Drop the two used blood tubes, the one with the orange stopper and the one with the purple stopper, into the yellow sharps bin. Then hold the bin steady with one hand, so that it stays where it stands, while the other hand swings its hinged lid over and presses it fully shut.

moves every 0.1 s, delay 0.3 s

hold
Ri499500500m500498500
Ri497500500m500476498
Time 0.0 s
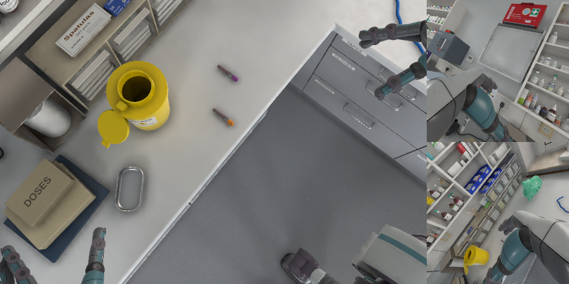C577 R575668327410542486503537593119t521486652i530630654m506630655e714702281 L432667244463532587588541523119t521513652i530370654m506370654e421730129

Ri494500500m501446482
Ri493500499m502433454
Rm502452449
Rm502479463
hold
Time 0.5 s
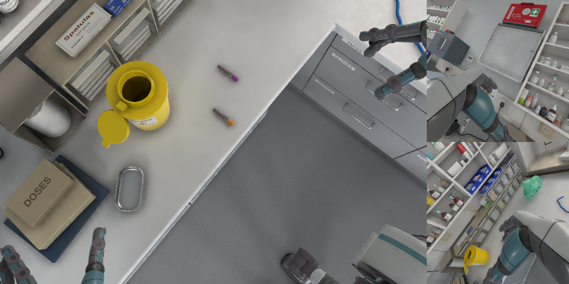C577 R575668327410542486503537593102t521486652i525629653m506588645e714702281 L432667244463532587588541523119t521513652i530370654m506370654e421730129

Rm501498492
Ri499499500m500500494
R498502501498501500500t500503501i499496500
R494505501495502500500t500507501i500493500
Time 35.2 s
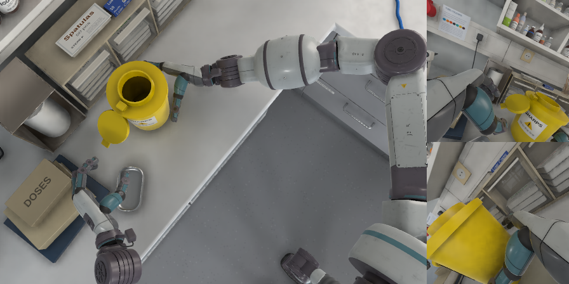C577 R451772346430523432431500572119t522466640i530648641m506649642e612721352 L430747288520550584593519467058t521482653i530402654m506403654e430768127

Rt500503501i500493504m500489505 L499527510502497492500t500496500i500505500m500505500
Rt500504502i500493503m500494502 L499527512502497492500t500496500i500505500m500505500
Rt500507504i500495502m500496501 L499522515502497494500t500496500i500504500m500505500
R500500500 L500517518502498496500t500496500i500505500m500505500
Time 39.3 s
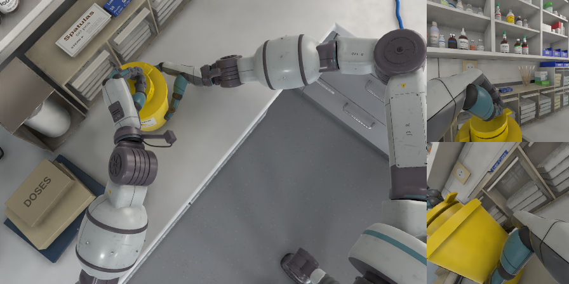C577 R451772346430523432431501572119t521482649i529629654m506629655e612721352 L451726344516567573560552439000t521450653i530435655m506437654e427748186

L500503500
L500503500
L500504500i500505499m500501500
L500505500m500502499
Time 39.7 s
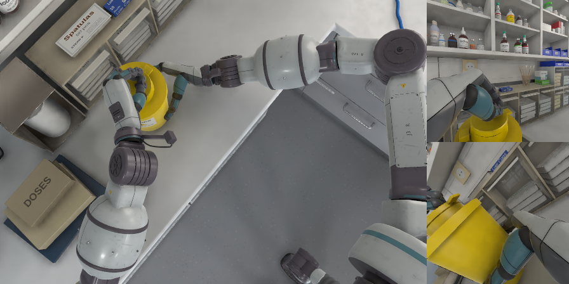C577 R451772346430523432431501572119t521482649i529629654m506629655e612721352 L451727344516567573560552439000t521450653i530435655m506437654e427749186

L500506500
L500507501499500500500t501495498i500505498
L499508501t501494498i500506498m500503499
L499500501500500500500
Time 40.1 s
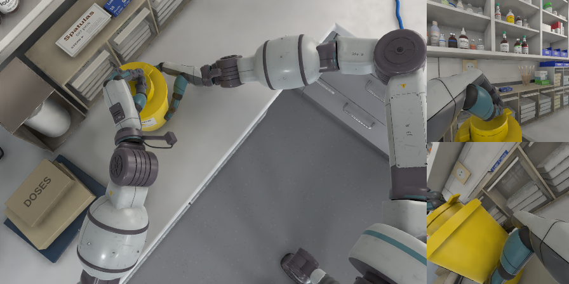C577 R451772346430523432431501572119t521482649i529629654m506629655e612721352 L451727344516567573560552439000t521451653i530436655m506436655e427749185

hold
hold
Li499505498
hold
hold
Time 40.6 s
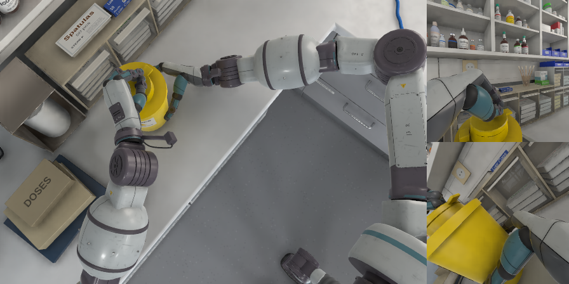C577 R451772346430523432431501572119t521482649i529629654m506629655e612721352 L451727344516567573559553439000t521450653i531437655m506438654e427749185

hold
Lt500497499i500504499
Lt500498499i500503499
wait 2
Lt501495498i500502499
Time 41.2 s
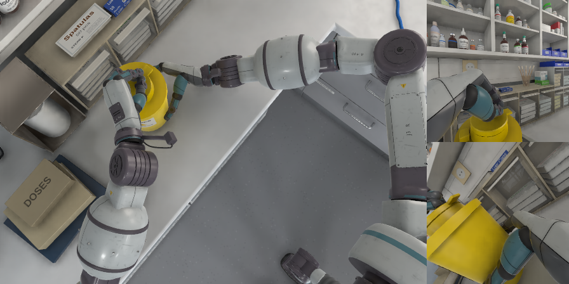C577 R451772346430523432431501572119t521482649i529629654m506629655e612721352 L451727344516567573559553439000t521451653i530436655m506438654e427749185

Rt500501500 L500497499499500500500t501496499i500497501m500499500
Rt500501500i501500500 L500489497t501506501i500489502m500491501
Rt500499500i500501500m500501500 L498476493t501518501i501477502m500477502
Rt500499500 L497464486t501521500i501474500m500473501e493477494
R503499502t500499499i500502499m500502499 L495458479t500518499i500479499m500482499e491472487
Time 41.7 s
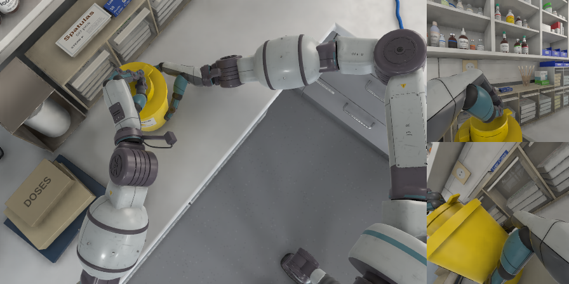C577 R451772346430523432431501572119t521482649i529629654m506629655e612721352 L451726344516567573559552439000t521453653i530439654m506438654e427749185

R507497507t500499499i500502499m500502499 L494458470i499487498m500490499e490474480
R514493514t500495497i500507496m500507496 L492461465e490477474
R521491520t500492495i500511493m500511494 L492464462e491479472
R526486525t501489494i500514492m500513492 L492464463e492479471
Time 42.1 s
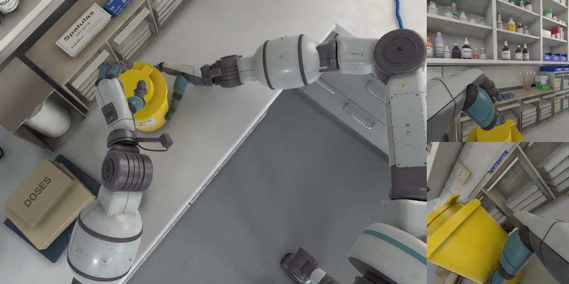C577 R451772346430523432431501572119t521480649i530630653m506630655e612721352 L450714338516567573559552439038t522472653i531414656m506412655e424741183

R529484528t501488493i500513491m500513491 L493467465e493480471
R529483528t498489490i500511491m500512491 L494472470
R526483525t499492492i500508493m500509493 L495480478
R520486520t500496495 L497488487
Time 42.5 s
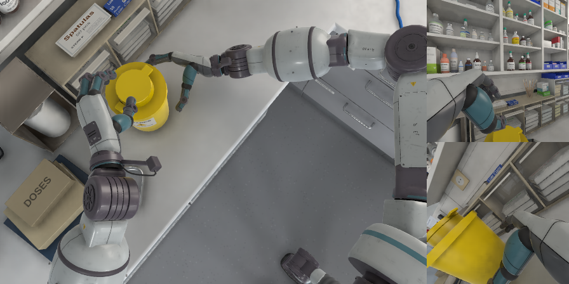C577 R459768354430523433431500572119t522472644i530641647m506640648e618714351 L446698323515567573559553439047t521476653i530408655m506408655e421732171

R515490515t506499499
R509494510t502502502 L499499500
hold
R500500501
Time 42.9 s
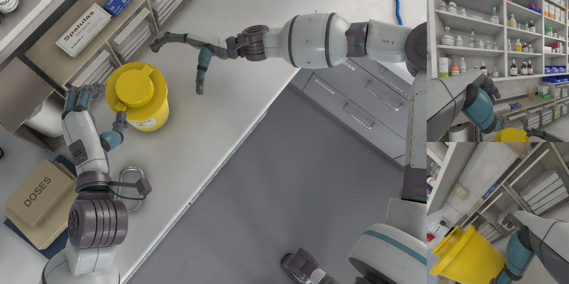C577 R470761364430523433431500572119t520461635i530652638m506653639e625706349 L444689313515567573559552439048t521476653i530408655m506408655e419727164

hold
hold
R500500500
hold
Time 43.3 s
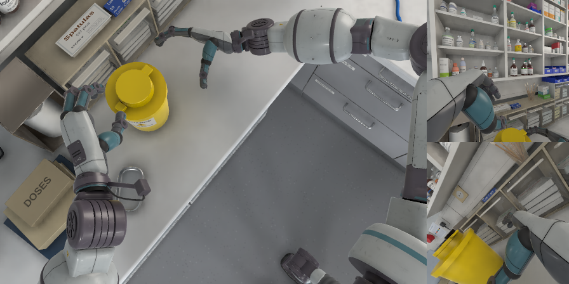C577 R472760367430523432431500572119t522463637i530653638m506653639e626705349 L444688313516567572559552439048t521476653i530408655m506408655e419726164

hold
hold
hold
hold
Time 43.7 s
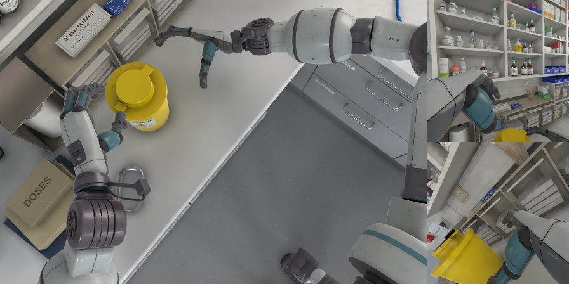C577 R472760367430523432431500572119t522463637i530653638m506653639e626705349 L444688313516567572559552439048t521476653i530408655m506408655e419726164

hold
hold
hold
hold
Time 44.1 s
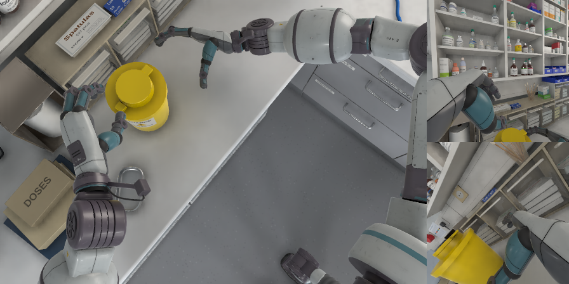C577 R472760367430523432431500572119t522463637i530653638m506653639e626704349 L444688313516567572559552439048t521476653i530408655m506408655e419727164

done
